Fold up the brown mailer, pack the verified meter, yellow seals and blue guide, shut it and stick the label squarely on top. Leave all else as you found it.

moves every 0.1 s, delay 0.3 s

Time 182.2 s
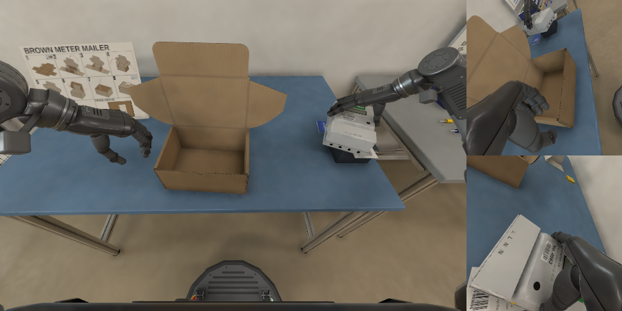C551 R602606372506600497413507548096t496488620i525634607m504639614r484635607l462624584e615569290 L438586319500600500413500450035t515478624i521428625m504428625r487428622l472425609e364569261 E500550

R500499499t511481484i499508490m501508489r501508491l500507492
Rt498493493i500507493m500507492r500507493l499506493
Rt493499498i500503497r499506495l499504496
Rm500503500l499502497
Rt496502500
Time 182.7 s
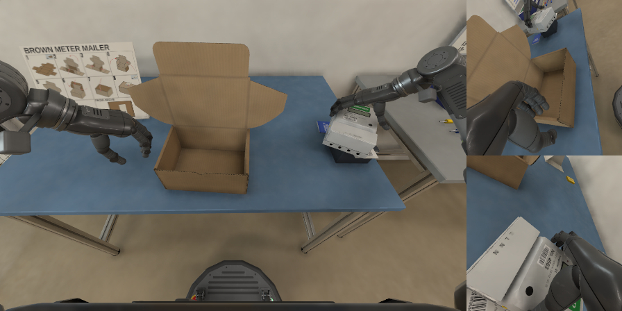C551 R601606372506600497412507548096t523463606i520627608m504627609r488626608l470622587e614569290 L438586319500600500413500450035t515478624i521428625m504428625r487428622l472425609e364569261 E500550

Rl500501499
hold
hold
R502499500500501501500
R503499500501501502500
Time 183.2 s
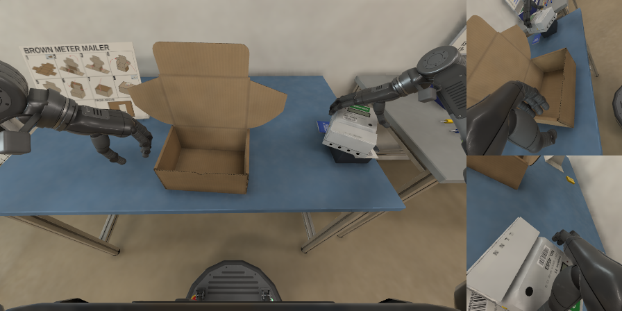C551 R601606372506600497412507548096t515464606i521629607m504631608r487631605l469625583e614569290 L438586319500600500413500450035t515478624i521428625m504428625r487428622l472425609e364569261 E500550

R504500501501502502500
R504500500501502502500
R503500500
hold
hold
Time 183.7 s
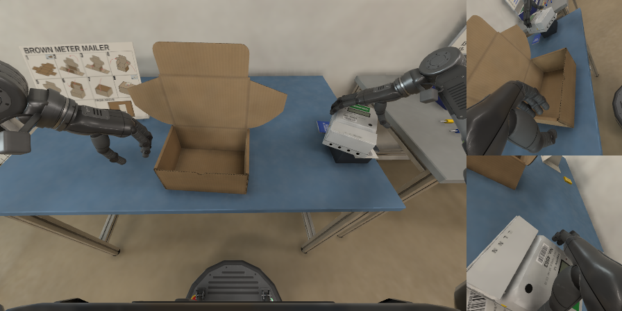C551 R602606373504600498413505550096t515464606i521629607m504631608r487631604l469625583e615569290 L438586319500600500413500450035t515478624i521428625m504428625r487428622l472425609e364569261 E500550

hold
Rt500504506i500495505m500494505r500495505l501496505
hold
Rt500504504m500494505r500494505l501496505
Rt500504502i501495504m500494504r500494505l501495505
Rt500504502i501500500m500494504r500494504l501495505
Rm500499500r500494504l501496504
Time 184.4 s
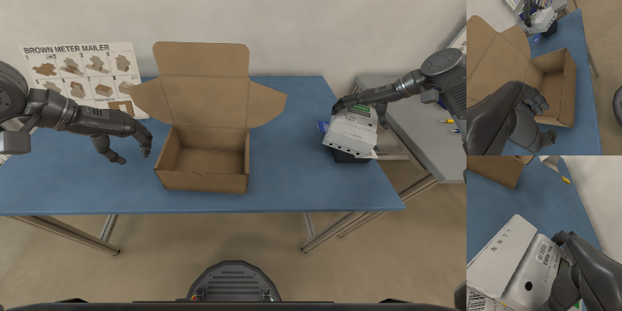C551 R603606373503600498414504550096t515467610i521626610m504627612r487628608l470622587e615569290 L438586319500600500413500450035t515478624i521428625m504428625r487428622l472425609e364569261 E500550

Rt500502502m500501499r500499500l501497503
Rt500502502r500501499l501496504
Rt500502502l500495504
Rt500503502l500495504
Rt500503502l500495503
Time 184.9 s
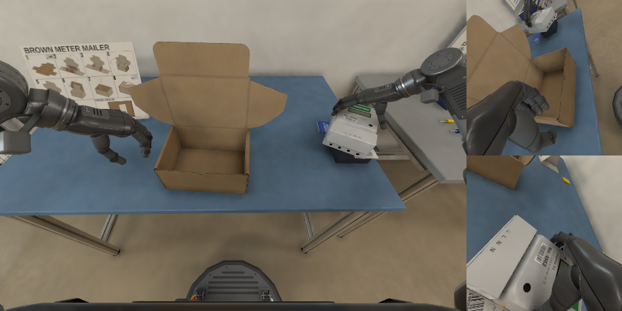C551 R602606373503600498413504550096t515472613i521625611m504623614r487622613l472616593e615569290 L438586319500600500413500450035t515478624i521428625m504428625r487428622l472425609e364569261 E500550

Rl500501500
Rt500502501
hold
hold
Rt500502501
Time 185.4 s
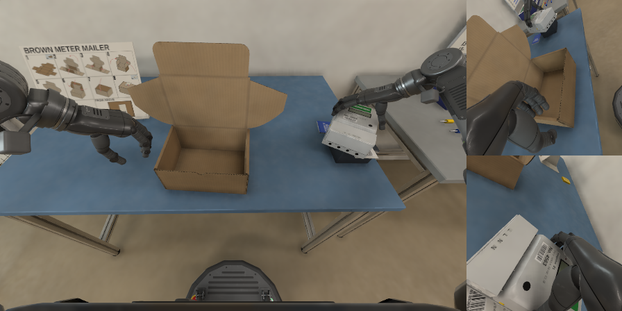C551 R603606373503600498414504550096t515475616i521625611m504624614r487623611l471611597e615569290 L438586319500600500413500450035t515478624i521428625m504428626r487428622l472425609e364569261 E500550

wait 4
Rm500499500l500503498
Rt500504501i499496502m500497501r500498501
Rt500498498i500498502m500497502r500497502l500497502
Rt500499500i500496504m500495504r500495504l500495504
Rt500505502i500498501m500499500r500498502l500503498
Rt501520507i499491504m500495501r500496502
Rt502535508i499485505m500492501
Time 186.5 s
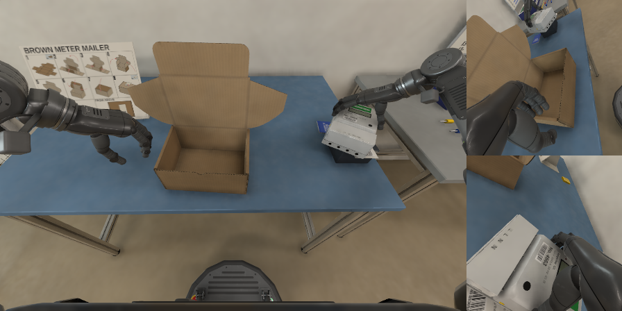C551 R603606373503600498413504550096t515478617i521624612m504623615r487622612l472612597e615569290 L438586319500600500413500450035t515478624i521428625m504428625r487428622l472425609e364569261 E500550

Rt502534507i499484506m500490502r501495502
Rt501534507i500482507m500488504r501492503l499500500
Rt501533506l500499501
hold
Rt501532507r500493503l500501499
Rt501532507
hold
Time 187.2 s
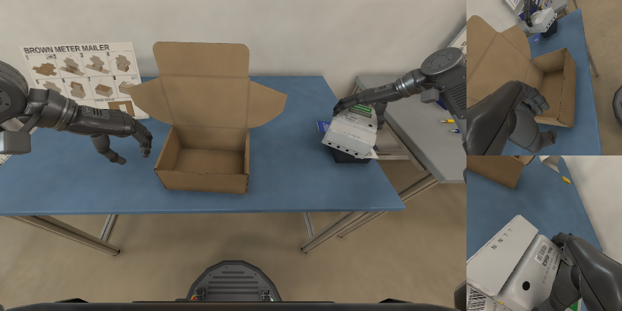C551 R603606373504600498413504550096t516482618i521621613m504621615r487620614l472613596e615569290 L438586319500600500413500450035t515478624i521428625m504428625r487428622l472425609e364569261 E500550

hold
R500497499
R500495499
R500493499
R500491499
R499489499t499531506r501493503
R499489499
hold
R499493499
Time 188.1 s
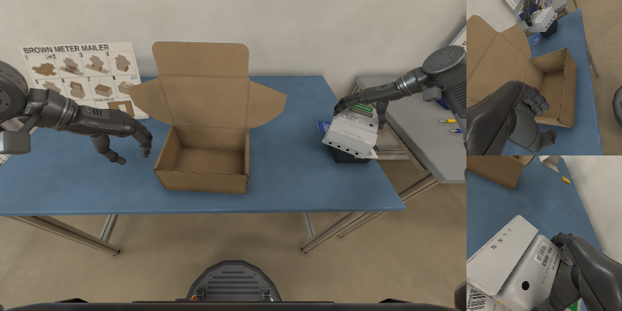C551 R603605373503600498414504550096t516482619i521621613m504621616r487620614l472613596e614569290 L438586319500600500413500450035t515478624i521428625m504428625r487428622l472425609e364569261 E500550

hold
hold
hold
hold
hold
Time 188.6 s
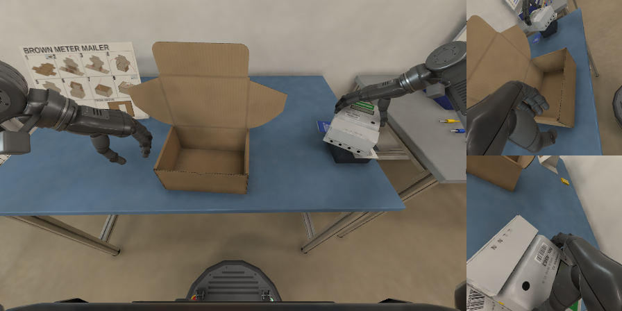C551 R603603373503600498414504550096t515482618i521621614m504621616r487620614l472613596e614568290 L438586319500600500413500450035t515478624i521428625m504428625r487428622l472425609e364569261 E500550

R498496499
hold
hold
Rt499530506i500482507m501487503r500492503
hold
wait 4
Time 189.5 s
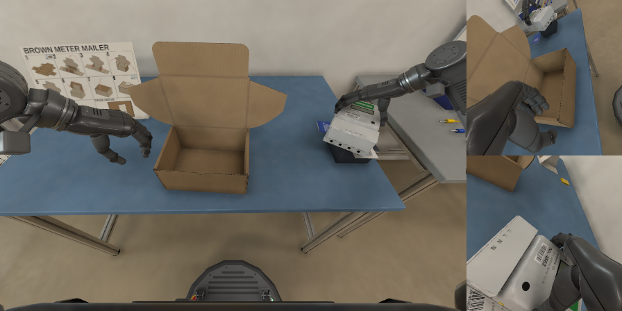C551 R602603373503600498414504550096t515482618i521621614m504621616r487620614l472613596e614568290 L438586319500600500413500450035t515478624i521428625m504428625r487428622l472425609e364569261 E500550

R499496498
hold
hold
R499496499
hold
hold
R499496499
Rt501530506r500493503
hold
R500496499
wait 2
